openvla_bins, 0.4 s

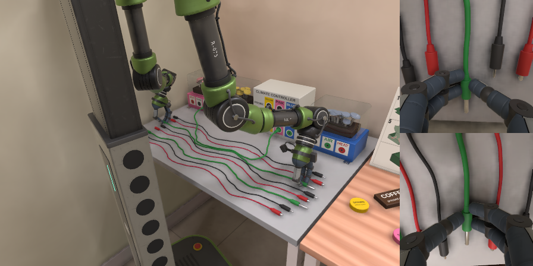R 361 171 1025, 14 86 49, 67 -45 60, 6, tips 0 -11 144, 12 11 146, -12 12 146. L -195 -67 1557, 11 84 53, -77 41 -49, 5, tips 0 11 143, 12 -11 146, -12 -11 146. Base. Camera 701, -10 -87 -49

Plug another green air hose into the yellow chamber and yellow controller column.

131 94 118 135 116 101 0 128 128 128 128 128 128 128 128 128 133 92 116 130 147 139 0 128 128 128 128 128 128 128 128 128 128 128 128
